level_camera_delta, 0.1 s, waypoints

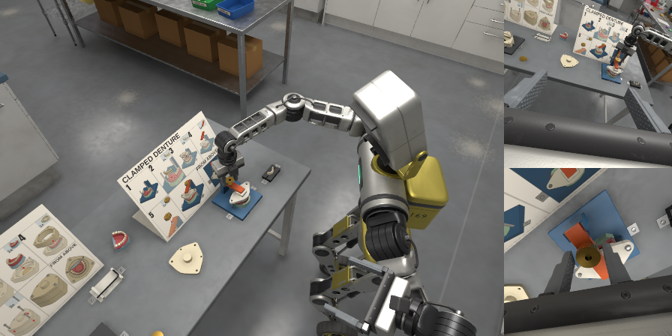R -94 977 755, 0 100 0, 83 0 55, 41. L 192 699 252, -74 37 56, 57 -10 82, 110. Base. Camera 1087, -1 77 64, 100 1 0

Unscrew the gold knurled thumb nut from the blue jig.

R500501500500533500500 L500500500 B500500500
